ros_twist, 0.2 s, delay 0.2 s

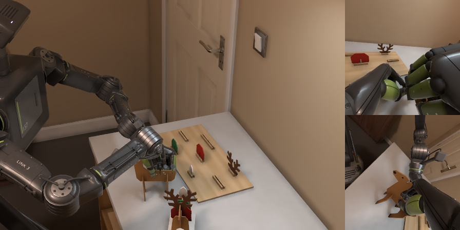R 496 3 899, 21 4 -98, -38 92 -4, 0, tips 17 44 122, 22 58 124, 3 56 121, -12 66 122, -28 68 109. L 538 42 857, 30 -73 -62, -92 -39 1, 0, tips 16 -38 124, 17 -53 126, 7 -45 65, -10 -42 58, -22 -41 53. Base. Camera 793 -1266 1947, -15 83 -53, 98 19 1

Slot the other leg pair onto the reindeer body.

right_twist: {linear: {x: 0.000, y: 0.000, z: 0.000}, angular: {x: 0.00, y: 0.00, z: 0.00}}
right_gripper: {position: 0.008}
right_thumb: {thumb_x: -0.001, thumb_y: -0.026, thumb_z: 0.000}
right_index: {index_x: 0.001, index_y: 0.024, index_z: 0.000}
right_middle: {middle_x: -0.001, middle_y: 0.023, middle_z: 0.000}
right_ring: {ring_x: 0.000, ring_y: 0.026, ring_z: 0.000}
right_little: {little_x: 0.000, little_y: 0.026, little_z: 0.000}
left_twist: {linear: {x: 0.000, y: 0.000, z: 0.000}, angular: {x: 0.00, y: 0.00, z: 0.00}}
left_gripper: {position: 0.000}
left_thumb: {thumb_x: -0.001, thumb_y: 0.026, thumb_z: 0.002}
left_index: {index_x: -0.005, index_y: -0.024, index_z: 0.000}
left_middle: {middle_x: 0.000, middle_y: 0.000, middle_z: 0.000}
left_ring: {ring_x: 0.000, ring_y: 0.000, ring_z: 0.000}
left_little: {little_x: 0.000, little_y: 0.000, little_z: 0.000}
cmd_vel: {linear: {x: 0.000, y: 0.000}, angular: {z: 0.00}}
